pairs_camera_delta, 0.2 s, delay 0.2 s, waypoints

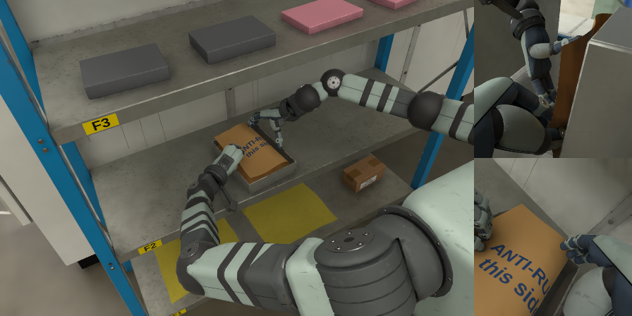R 80 -63 1089, -17 78 60, -63 -55 55, 81, tips 12 -24 95, 18 102 96, 3 103 97, -10 104 94. L 7 -8 1072, 22 -16 96, -51 82 25, 0, tips 12 -31 105, 18 -42 105, 3 -39 106, -10 -38 102. Camera 1336, -6 -72 -69

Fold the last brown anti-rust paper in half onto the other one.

R: position x=+1 y=+30 z=+28 rotation rx=-0.1 ry=+0.1 rz=-0.1 thumb thumb_x=+1 thumb_y=-1 thumb_z=+0 middle middle_x=+0 middle_y=+0 middle_z=+0 ring ring_x=+0 ring_y=+0 ring_z=+0 | L: position x=+0 y=-2 z=-2 rotation rx=+0.0 ry=-0.1 rz=+0.0 grip=+9 thumb thumb_x=+0 thumb_y=+5 thumb_z=-1 index index_x=+0 index_y=-11 index_z=+0 middle middle_x=+0 middle_y=-13 middle_z=-1 ring ring_x=-1 ring_y=-12 ring_z=+0
